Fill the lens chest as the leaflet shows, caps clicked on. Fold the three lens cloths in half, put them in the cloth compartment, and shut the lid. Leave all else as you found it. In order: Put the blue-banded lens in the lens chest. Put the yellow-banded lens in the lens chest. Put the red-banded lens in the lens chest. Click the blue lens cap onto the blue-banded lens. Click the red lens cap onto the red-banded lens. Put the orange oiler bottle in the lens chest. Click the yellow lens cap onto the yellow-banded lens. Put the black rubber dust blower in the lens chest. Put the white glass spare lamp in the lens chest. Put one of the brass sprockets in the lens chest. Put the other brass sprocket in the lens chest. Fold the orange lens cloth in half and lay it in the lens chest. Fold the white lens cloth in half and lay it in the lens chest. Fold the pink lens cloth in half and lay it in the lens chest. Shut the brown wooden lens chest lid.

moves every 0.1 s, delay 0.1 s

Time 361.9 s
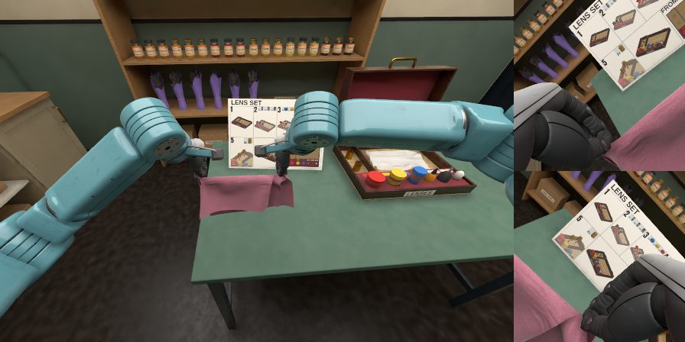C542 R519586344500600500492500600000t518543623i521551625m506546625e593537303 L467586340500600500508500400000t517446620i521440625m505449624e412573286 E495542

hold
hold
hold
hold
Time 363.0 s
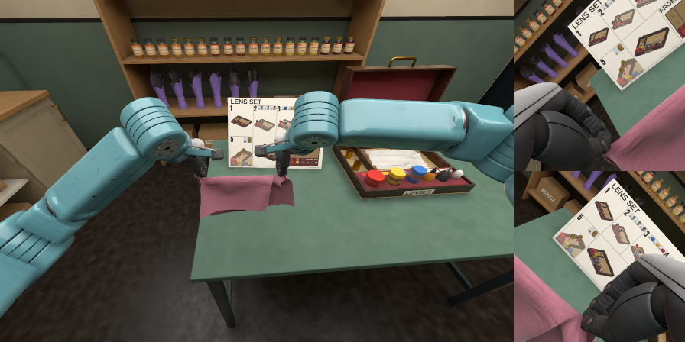C542 R519586344500600499492501600000t518543623i521551625m506546625e595537300 L467586340500600500508500400000t517446620i521440625m505449624e414573283 E495542

B452477499
B449476499
B451477499
B458480500
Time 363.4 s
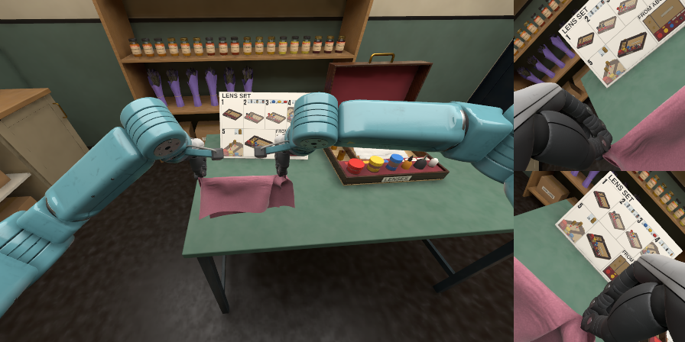C542 R519586344500600500492500600000t518543623i521551625m506546625e595537300 L467586340500600500508500400000t517446620i521440625m505449624e414573284 E495542

L500501501 B469486500
R499501502 B482492500
hold
hold
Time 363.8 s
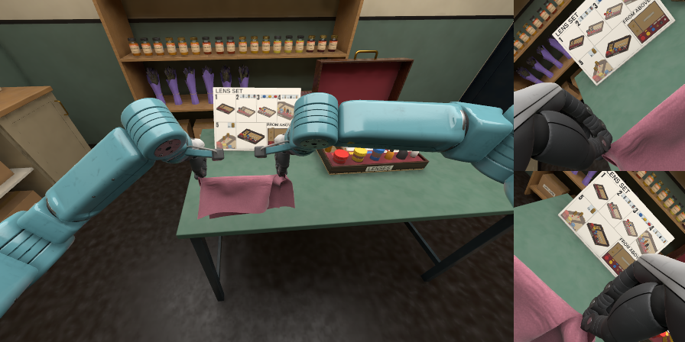C542 R519586345500600501492499600000t518543623i521551625m506546625e593537304 L467586341500600501508501400000t517446620i521440625m505449624e412573287 E495542

hold
hold
hold
hold
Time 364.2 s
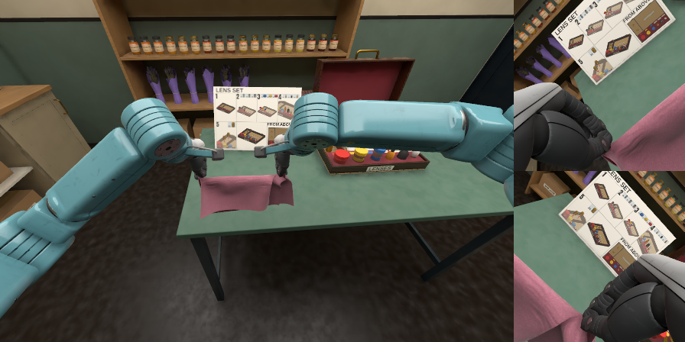C542 R519586344500600500492500600000t518543623i521551625m506546625e593537303 L467586340500600500508500400000t517446620i521440625m505449624e412573287 E495542

hold
hold
hold
hold
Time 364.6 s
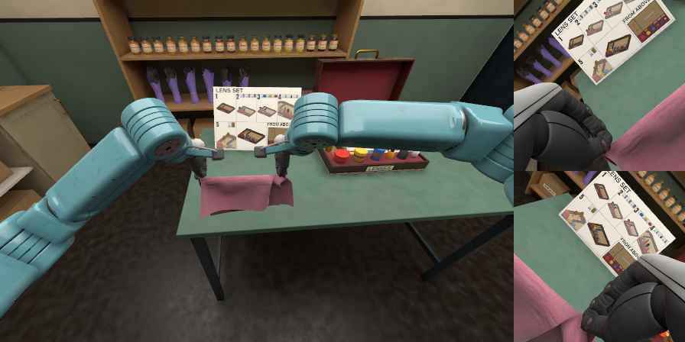C542 R519586344500600500492500600000t518543623i521551625m506546625e593537303 L467586340500600500508500400000t517446620i521440625m505449624e412573287 E495542

hold
hold
hold
hold
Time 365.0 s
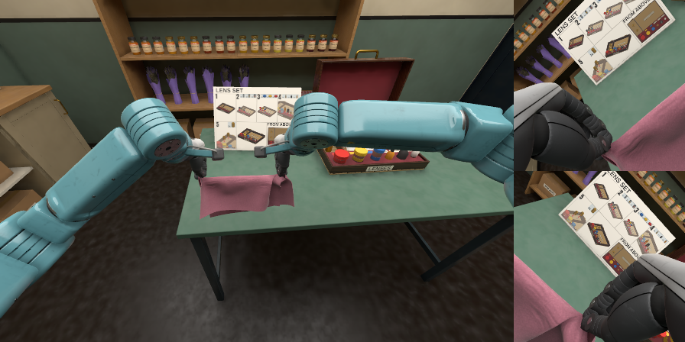C542 R519586344500600500492500600000t518543623i521551625m506546625e593537303 L467586340500600500508500400000t517446620i521440625m505449624e412573286 E495542

hold
hold
hold
hold
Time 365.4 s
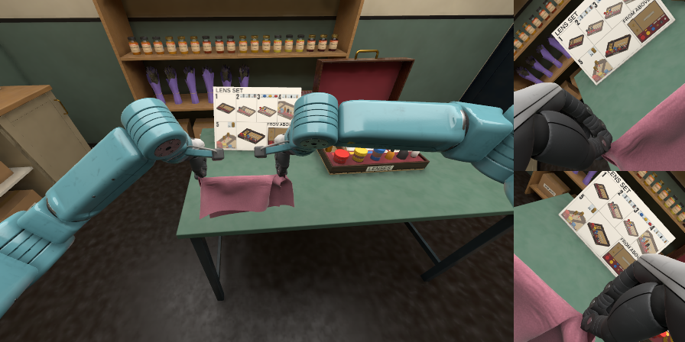C542 R519586344500600500492500600000t518543623i521551625m506546625e593537303 L467586340500600500508500400000t517446620i521440625m505449624e412573286 E495542

hold
hold
hold
hold
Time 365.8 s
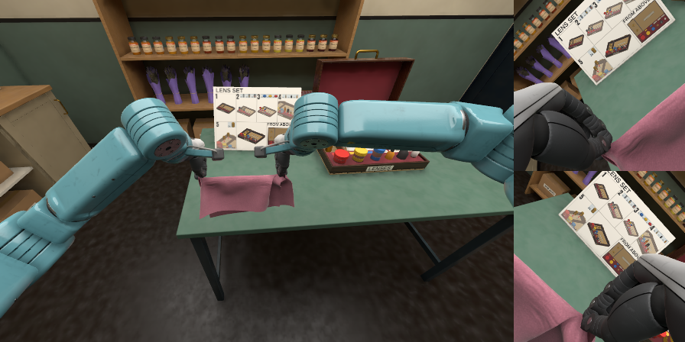C542 R519586344500600500492500600000t518543623i521551625m506546625e593537303 L467586340500600500508500400000t517446620i521440625m505449624e412573286 E495542

hold
R500501500 L500501500
R500504500 L500503500
R500508500 L500507500
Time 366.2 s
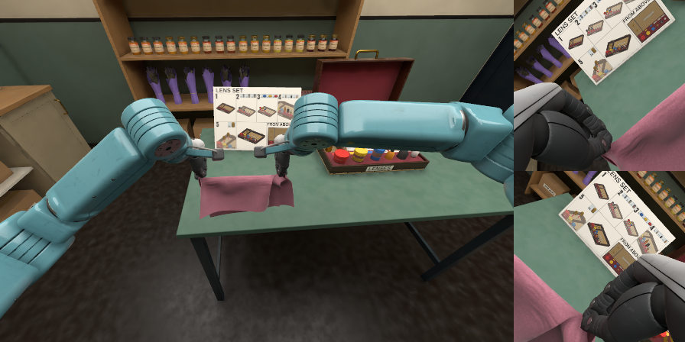C542 R519586344500600500492500600000t518543623i521551625m506546625e593537303 L467586340500600501508500400000t517446620i521440625m505449624e412573286 E495542

R500511499 L500511499
R500515499 L500515499
R500518499 L500517499
R500521499 L499519499
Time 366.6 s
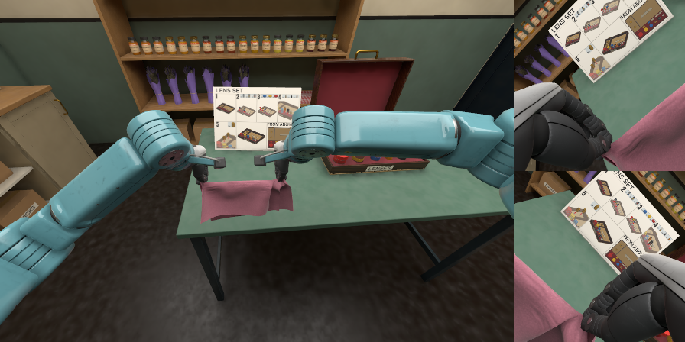C542 R519591344500600500492500600000t518543623i521551625m506546625e593540303 L467591340500600500508500400000t517446620i521440625m505449624e412576285 E495542

R499523499 L499521499
R499523499 L499522499
R500524499 L500523499
R500523499 L500522498
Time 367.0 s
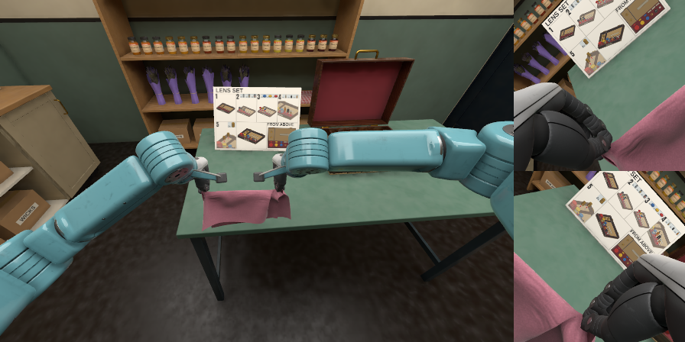C542 R519602344500600500492500600000t518543623i521551625m506546625e593546303 L467601340500600500508500400000t517446620i521440625m505449624e410581281 E495542

R500524499 L500522498
R500523499 L500522499
R500523499 L500522499
R500524499 L500522499
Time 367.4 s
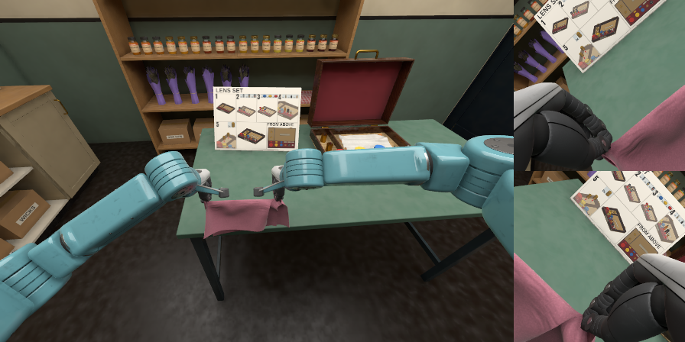C542 R519611343500600500492500600000t518543623i521551625m506546625e592550303 L467609339500600500508500400000t517446620i521440625m505449624e410584278 E495542

R500523500 L500522499
R500522501 L499521501
R499521504 L499521502e499504496
R499519508 L499520505
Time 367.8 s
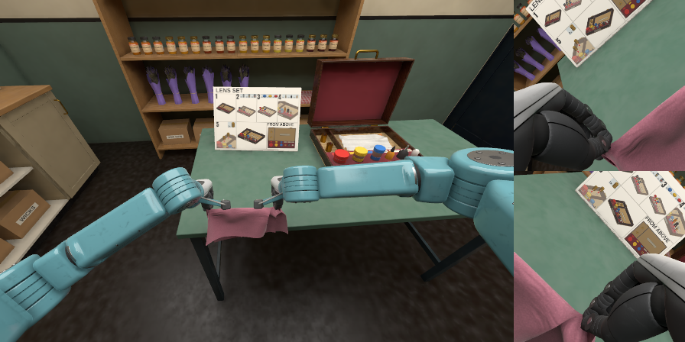C542 R519622344500600500492500600000t518543623i521551625m506546625e590556303 L467620339500600500508500400000t517446620i521440625m505449624e409588275 E495542

R499517512 L499519508
R499515516 L500517511
R498514518 L499516513
R498514518 L498516514
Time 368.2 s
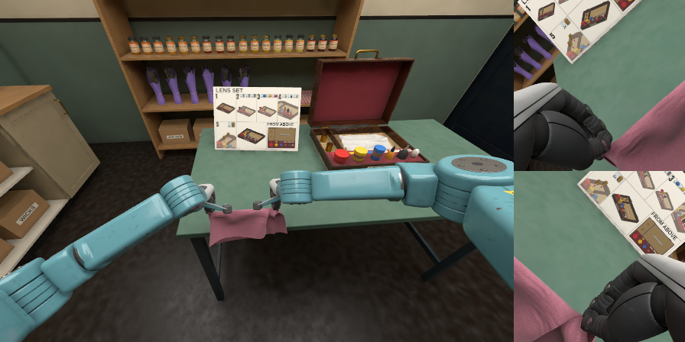C542 R518627349500600500492500600000t518543623i521551625m506546625e588558303 L467626343500600500508500400000t517446620i521440625m505449624e410589274 E495542

R498514518 L499516514
R498515517 L499517514500500500500
R499516517 L499517513
R499516515 L499517511
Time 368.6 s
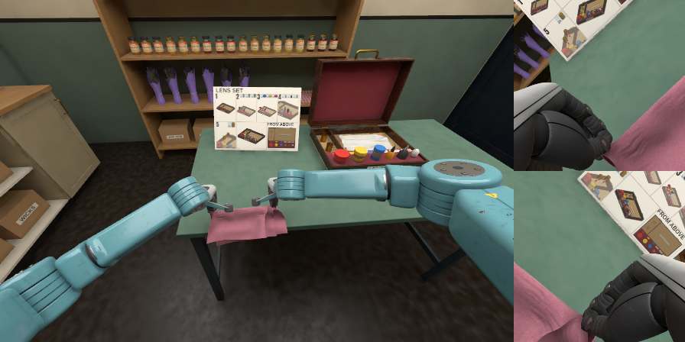C542 R517635357500600500492500600000t518543623i521551625m506546625e583562304 L466634349500600500508500400000t517446620i521440625m505449624e414590275 E495542

R499514513 L499516510
R498512510 L499513508
R499510508 L499510506
R500507505 L499507504
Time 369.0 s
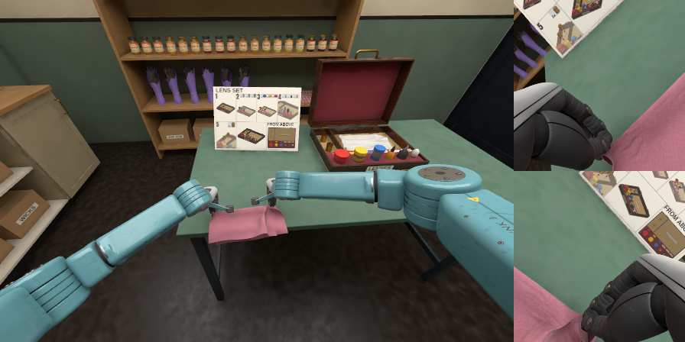C542 R517640361500600500492500600000t518543623i521551625m506546625e579564304 L466640353500600500508500400000t517446620i521440625m505449624e416591276 E495542

R500504504 L500504502
L500502501
hold
hold
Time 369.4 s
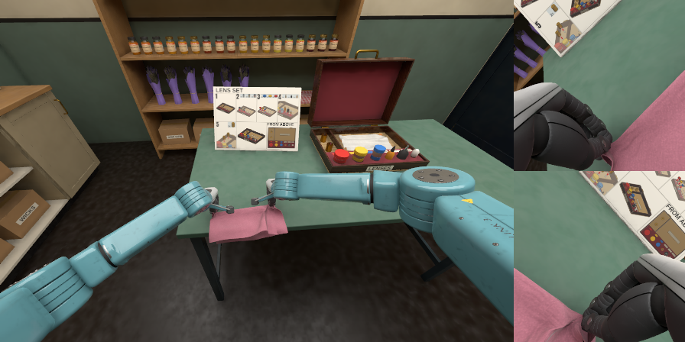C542 R517641363500600500492500600000t518543623i521551625m506546625e578565304 L466641354500600500508500400000t517446620i521440625m505449624e417591276 E495542

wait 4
Lt501487493i499516494m500505497
Lt500501499i500508497m500497499
Lt499519504i500497500m499487501
Lt499523504i500493500
Lt499525504m500485502
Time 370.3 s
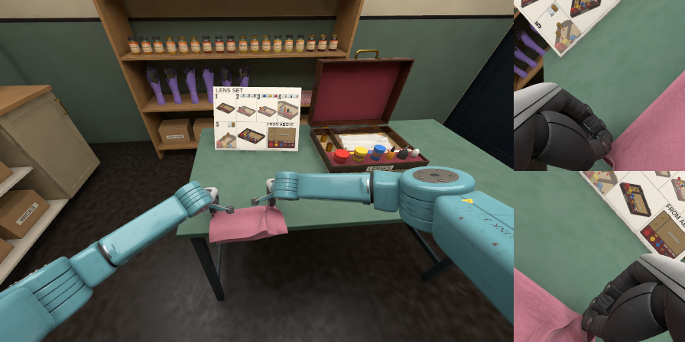C542 R517641363500600500492500600000t518543623i521551625m506546625e578565304 L466641354500600500508500400000t517450620i521440625m504446623e417591276 E495542

Lt499515502m500493501
Lt499507501
hold
L500499500t500504500i500496500m500496500
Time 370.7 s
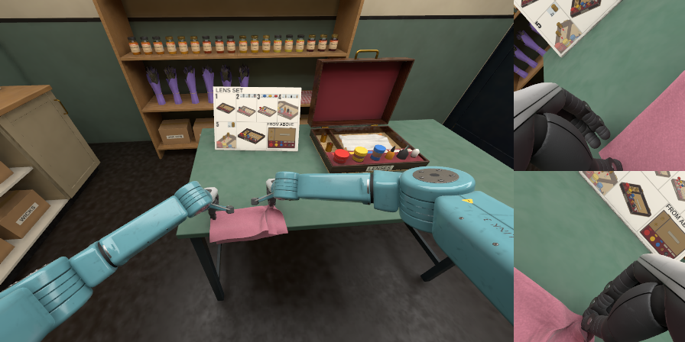C542 R517641363500600500492500600000t518543623i521551625m506546625e578565304 L466641354500600500508500400026t515474624i521433625m504433625e417591276 E495542

L500497500t500509500i500491500m500491500
L499494500t500508500
L499490499
L498486498501500500500
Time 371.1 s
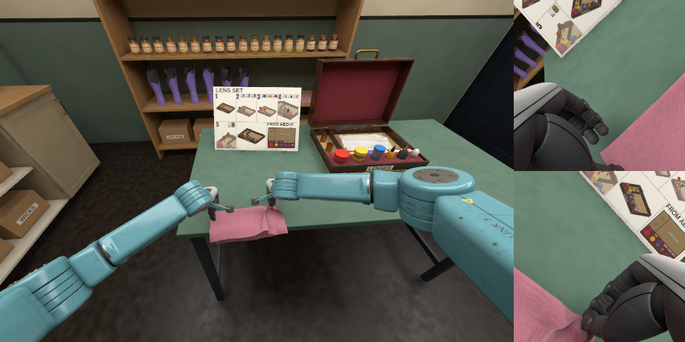C542 R517641363500600500492500600000t518543623i521551625m506546625e578565304 L466639353500600500508500400042t515481625i521425625m504424625e416591276 E495542

L498484495503500500500e491496499
L499485491507500501500e488499493
L499487486512500502500e486505486
L500490482515500501500e485509481
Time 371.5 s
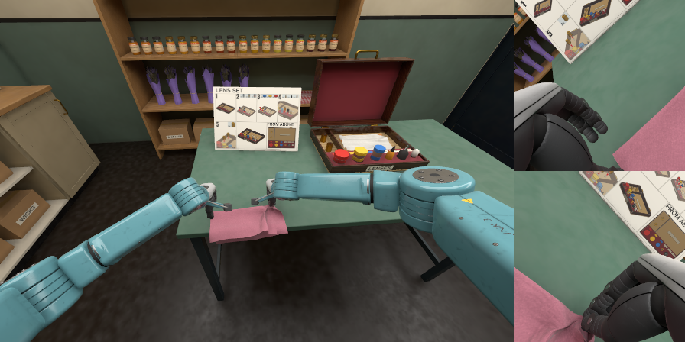C542 R517641363500600500492500600000t518543623i521551625m506546625e578565304 L465634352500600506508506400044t515482625i521424625m504424625e413590275 E495542

L500491481516500501500
L500492481516500501500
L500494481516500502500
L500498481516500502500
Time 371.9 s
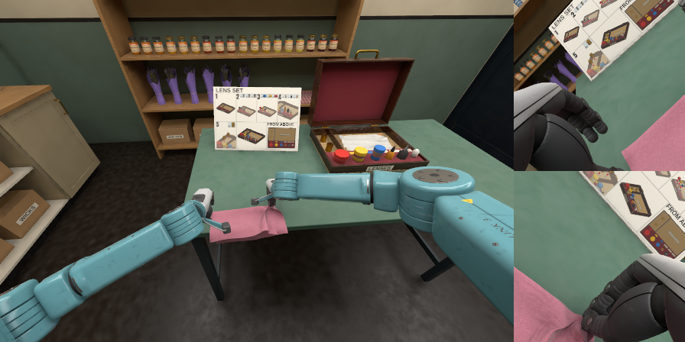C542 R517641363500600500492500600000t518543623i521551625m506546625e578565304 L465629345498596528508528404044t515482625i521424625m504424625e407594266 E495542

L501501482516500501500
L501504482516500501500
L501506483517499502500e498510479
L502508483517500502500
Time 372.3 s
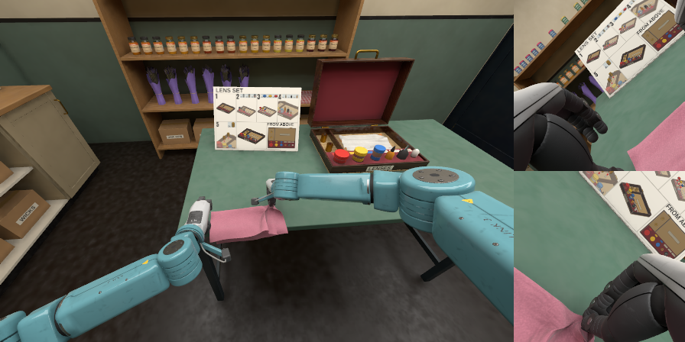C542 R517641363500600500492500600000t518543623i521551625m506546625e578565304 L465629337496585552507552415044t515482625i521424625m504424625e404600254 E495542

L501510483516500502500
L501511483516500502500
L501511484517500502500
L502512484517500501500
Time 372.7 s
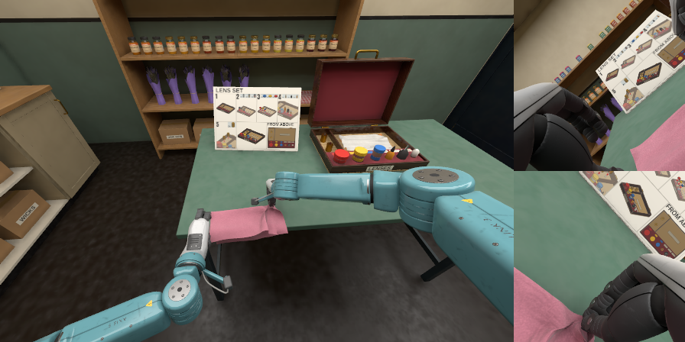C542 R517641363500600500492500600000t518543623i521551625m506546625e578565304 L465632331494572569506569428044t515482625i521424625m504424625e405603248 E495542

L502513485516500501500
L502515485516500502500
L502516487517500502500
L503518488516500501500
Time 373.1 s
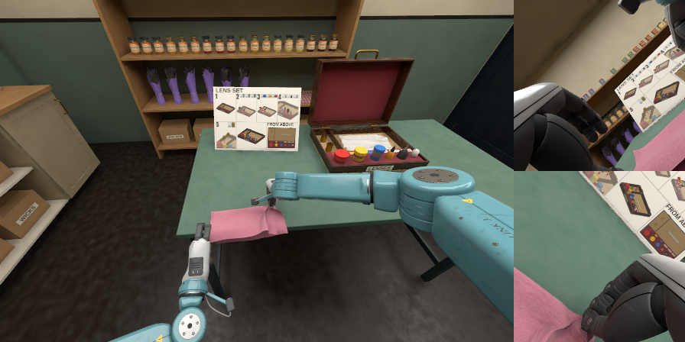C542 R517641363500600500492500600000t518543623i521551625m506546625e578565304 L466638325493551586504586449044t515482625i521424625m504424625e410608241 E495542

L503518490515500501500
L502517492513500501500
L502514494510500501500
L501511496507499501500
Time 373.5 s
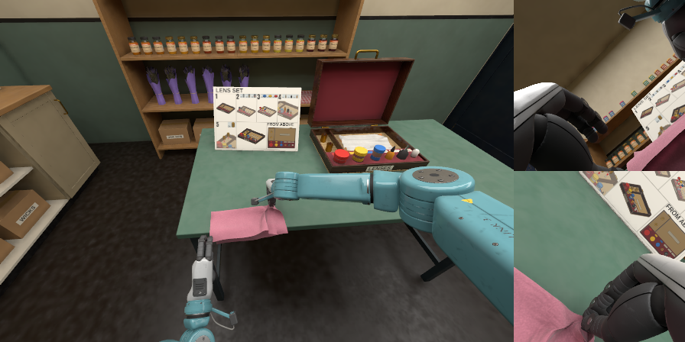C542 R517641363500600500492500600000t518543623i521551625m506546625e578565304 L467644321493534594503594466044t515482625i521424625m504424625e417611241 E495542

L501507498505500501500
L501504499
L500501500501500500500
hold
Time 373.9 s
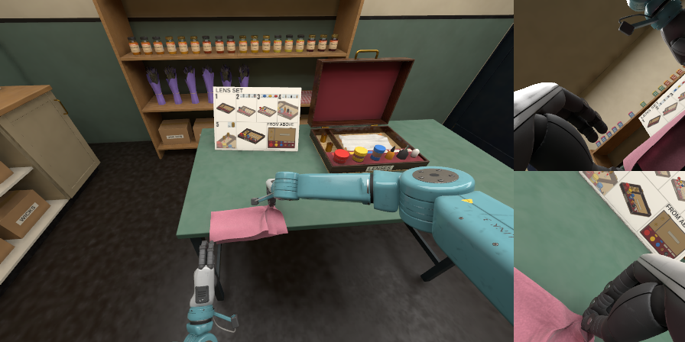C542 R517641363500600500492500600000t518543623i521551625m506546625e578565304 L468647320493526596502597474044t515482625i521424625m504424625e422612242 E495542

hold
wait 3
L499501500
hold
hold
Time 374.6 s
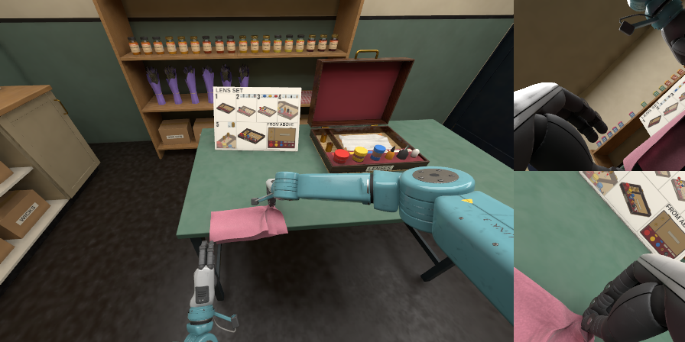C542 R517641363500600500492500600000t518543623i521551625m506546625e578565304 L467647320492526596502597474044t515482625i521424625m504424625e422612242 E495542

hold
L500500501t500504500i500496500m500496500
L500500502t500508500i500492500m500492500
L499501503
L498502505
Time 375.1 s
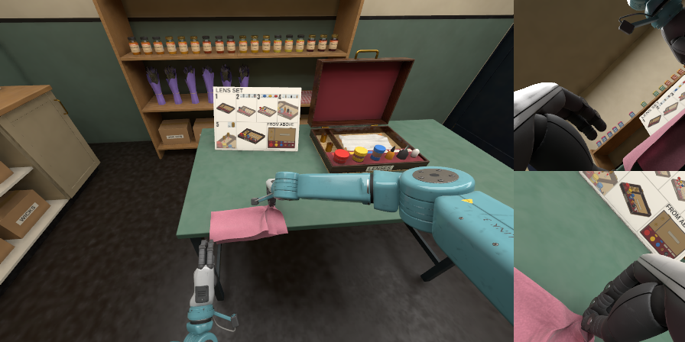C542 R517641363500600500492500600000t518543623i521551625m506546625e578565304 L467647321492526596502597474057t515489625i521417625m504417625e423612242 E495542

L498502507
L498502508
L498502509
L498502510
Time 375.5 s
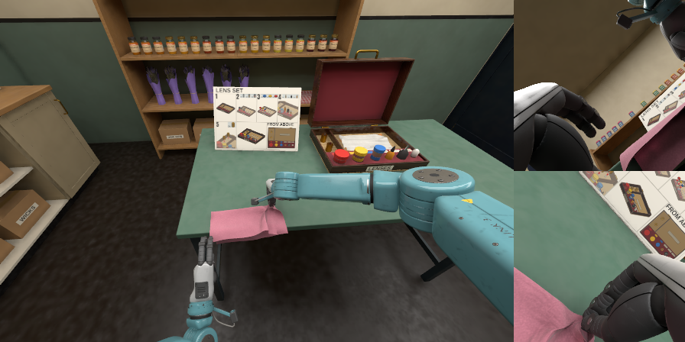C542 R517641363500600500492500600000t518543623i521551625m506546625e578565304 L466648324492526596502597474060t515490625i521416625m504416625e424612244 E495542

L498502510
L498501510
L499501511
L499500511
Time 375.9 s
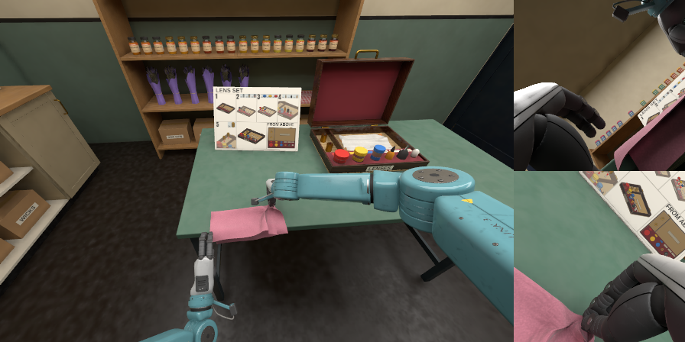C542 R517641363500600500492500600000t518543623i521551625m506546625e578565304 L466649328492526596502597474060t515490625i521416625m504416625e425612246 E495542

L499500510
L499500509
L500500508
L500500506
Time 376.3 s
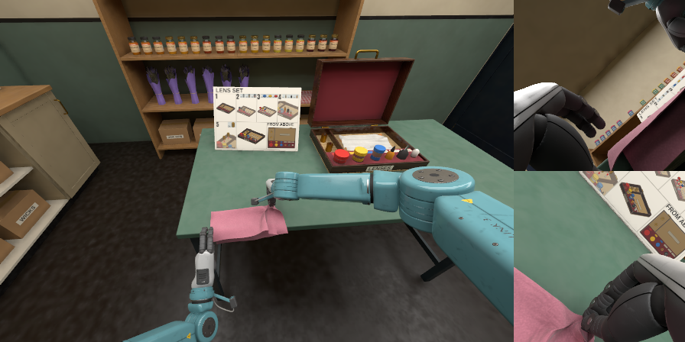C542 R517641363500600500492500600000t518543623i521551625m506546625e578565304 L465649332492526596502597474060t515490625i521416625m504416625e427612248 E495542

L500500504
L499500502
hold
L500500500
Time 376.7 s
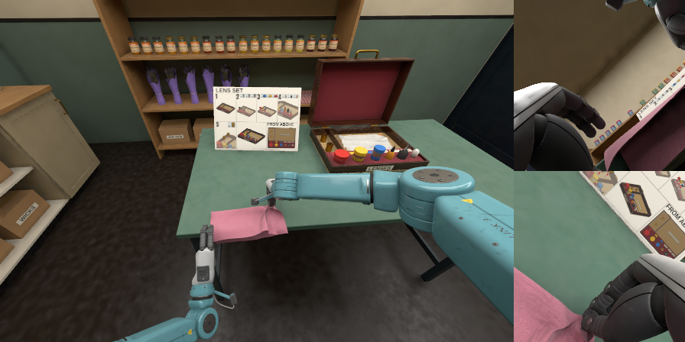C542 R517641363500600500492500600000t518543623i521551625m506546625e578565304 L465649334492526596502597474060t515490625i521416625m504416625e427611249 E495542

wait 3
Lt500499500i500501500m500501500
hold
Lt500497500i500503500m500503500
Lt501497500i500502500m500501500
Lt501491499i500505500m500502500
Lt500499500i500501500
L500500499t500494500i500505500m500504500
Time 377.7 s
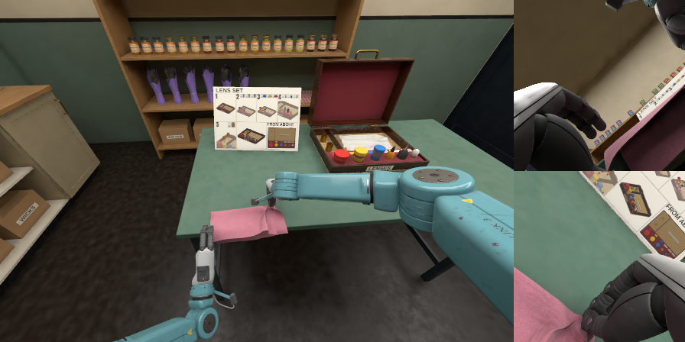C542 R517641363500600500492500600000t518543623i521551625m506546625e578565304 L465649334492526596502597474050t516484624i521420625m504418625e427611249 E495542

Lt500501500i500502500m500502500
L501500499t500498500
L501499499500499500500t500492499i500505500m500503500
L501499499t500496500m500505500
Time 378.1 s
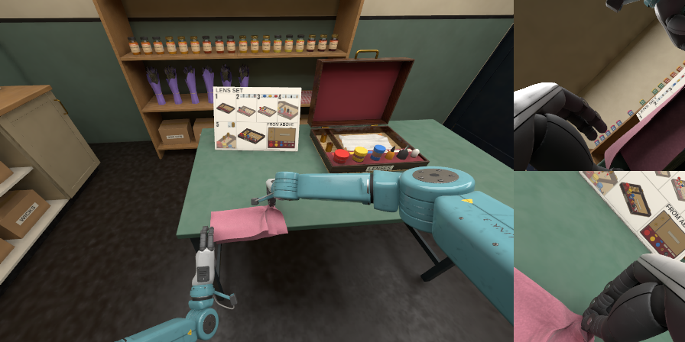C542 R517641363500600500492500600000t518543623i521551625m506546625e578565304 L465649333492526596502597474046t515483624i521422625m504421625e427611249 E495542

Lm500505500
L502500500t500498500i500504500m500505500
Lt500498500m500505500
L502499499m500501500
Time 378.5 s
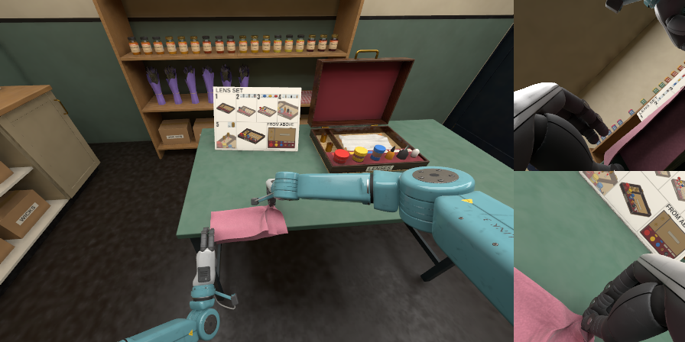C542 R517641363500600500492500600000t518543623i521551625m506546625e578565304 L466648333492526596502597474035t515478624i521429625m504427625e428612249 E495542

Li500501500m500502500
L501500499t500497500i500504500m500505500
L501500500i500504500
L502499500t500496500i500505500m500505500
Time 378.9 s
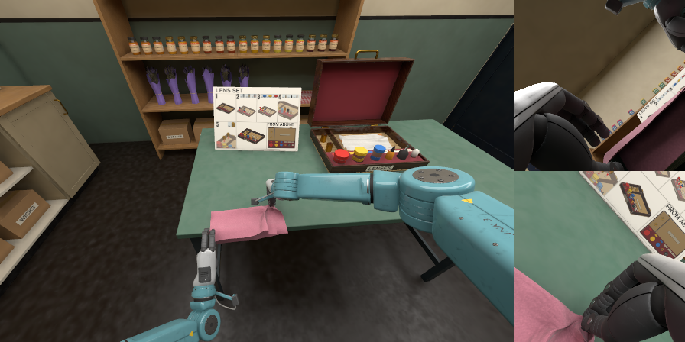C542 R517641363500600500492500600000t518543623i521551625m506546625e578565304 L466648333491526596502597474029t515476624i521432625m504431625e428612249 E495542

L502499500t500496500i500505500m500505500
Li500505500m500505500
L501500500t499497500i500505500m500505500
L502500500t499496500i500505500m500505500
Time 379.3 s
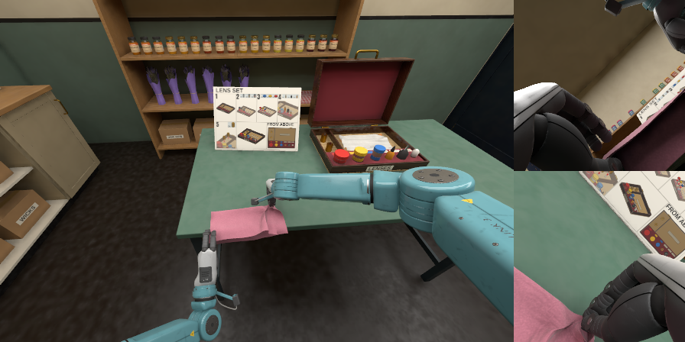C542 R517641363500600500492500600000t518543623i521551625m506546625e578565304 L467648333491526596502597474018t515471624i521439625m504438625e428612249 E495542

Li500505500m500505500
Lt500496500i500503500
Lt500496500
Lt500496500
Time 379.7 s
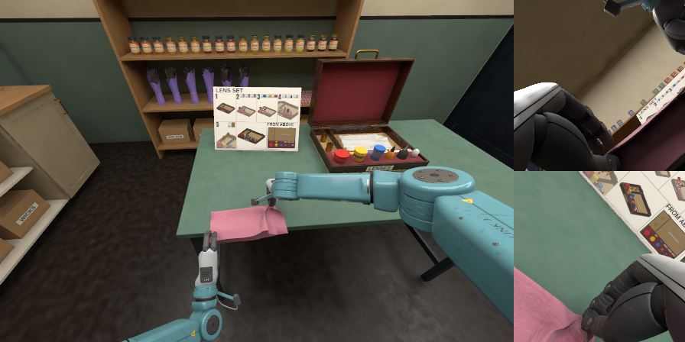C542 R517641363500600500492500600000t518543623i521551625m506546625e578565304 L467648333491526596502597474010t515467624i521443625m504443625e428612249 E495542

Lt500498499i500503499m500502499
Lt501493498i500506498m500504499
Lt500496500i500504500m500505500
L500500499t500498501
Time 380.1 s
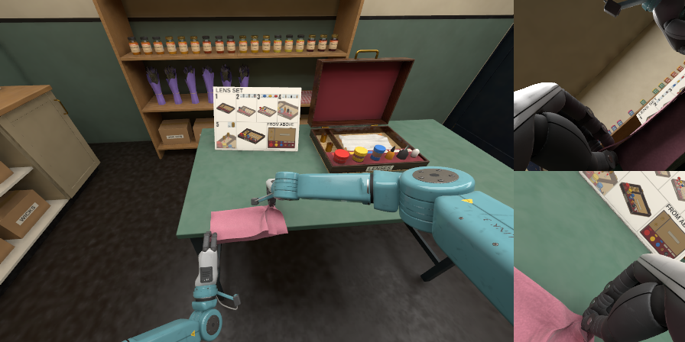C542 R517641363500600500492500600000t518543623i521551625m506546625e578565304 L467648333492526596502597474002t515462623i521446624m504446625e428612249 E495542

Lt500498501i500503501m500504501
Lt500496500i500505500m500505500
Lt500495500i500506499m500506500
Lt500493500i500506498m500504499
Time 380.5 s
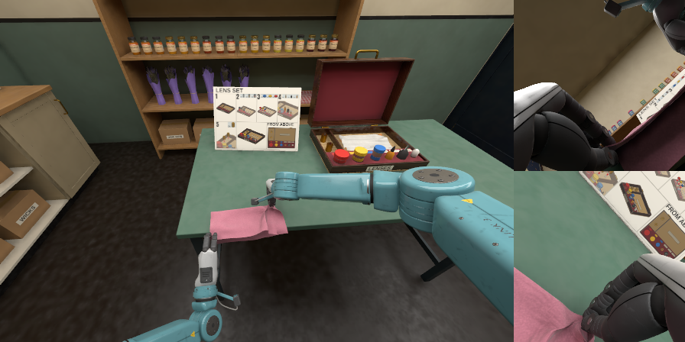C542 R517641363500600500492500600000t518543623i521551625m506546625e578565304 L467648332492526596502597474000t515462625i521448626m504450626e428612248 E495542

Lt500494499
Lt501488496i499509497m500505498
Lt502481492i498513494m501507496
Lt502478491i498515494m501508496
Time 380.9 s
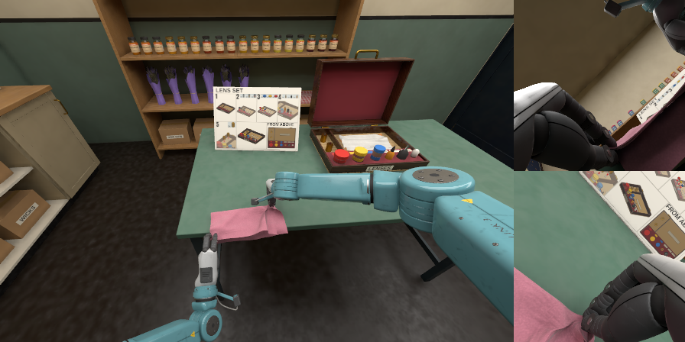C542 R517641363500600500492500600000t518543623i521551625m506546625e578565304 L467648332492526596502597474000t515461626i522450626m504452626e428612248 E495542

hold
hold
Lm501507496
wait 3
Rt500519491i499485493m498495496
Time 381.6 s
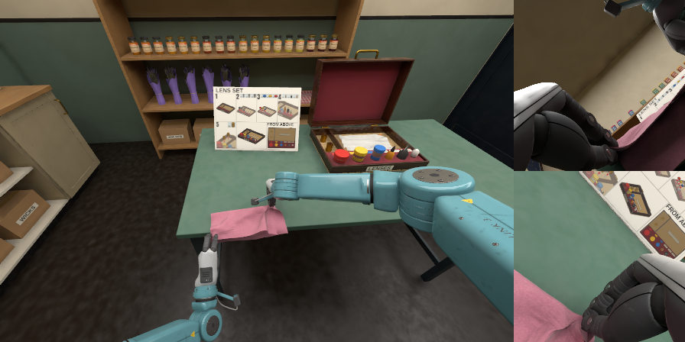C542 R517641363500600500492500600000t518543623i521551625m506546625e578565304 L467648332492526596502597474000t516460625i523453625m505453626e428612248 E495542

Rt498502498i500501499m498507500
Rt497485501i501513500m499518501
Rt497480502i501515500m500524502
Ri501514500m500517501
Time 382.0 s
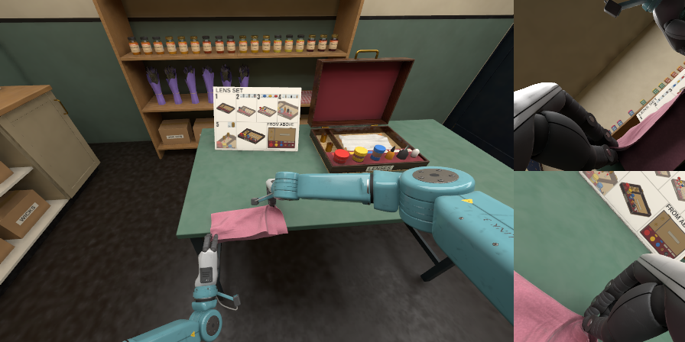C542 R517641363500600500492500600006t516536623i521558625m504557625e578565304 L467648332491526596502597474000t516460625i523453625m505453626e428612248 E495542

Rt499492500
Rt500498500
hold
Ri500501500
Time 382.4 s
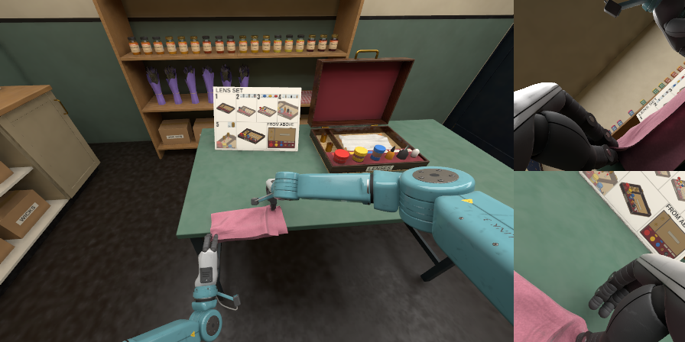C542 R517641363500600500492500600029t515525624i521568625m504569625e578565304 L467648332491526596502597474000t516460625i523453625m505453626e428612248 E495542

hold
R500499500
R500497500
R501493500
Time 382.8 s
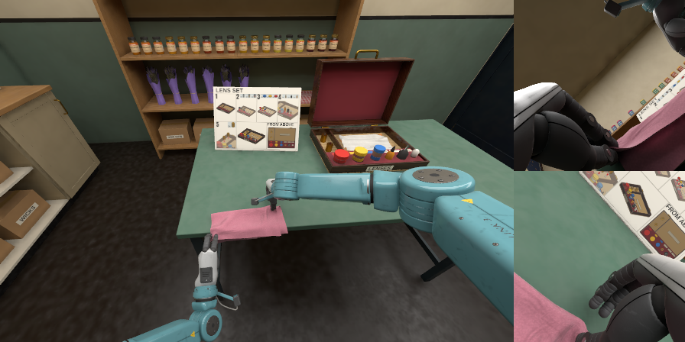C542 R517641363500600500492500600030t515524624i521569625m504570625e578565304 L467648332491526596502597474000t516460625i523453625m505453626e428612248 E495542

R501490500
R502486499500499500500
R503483499
R506480498499500503500
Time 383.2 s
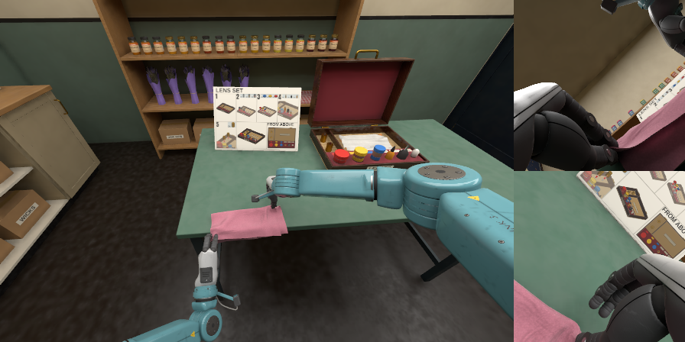C542 R517637363500600500492500600030t515524624i521569625m504570625e580563304 L467648332492526596502597474000t516460625i523453625m505453626e428612248 E495542

R509479498499500507500
R512479497499500509500
R514479496499500510500
R513481496499500510500
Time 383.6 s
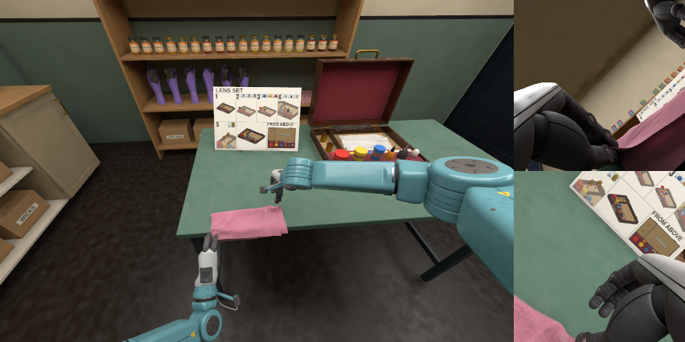C542 R520628362492600499492500600030t515524624i521569625m504570625e588559303 L467648332492526596502597474000t516460625i523453625m505453626e428612248 E495542

R513483497499500509500
R511485497499500508500
R509488497499500506500
R506492498499500504500
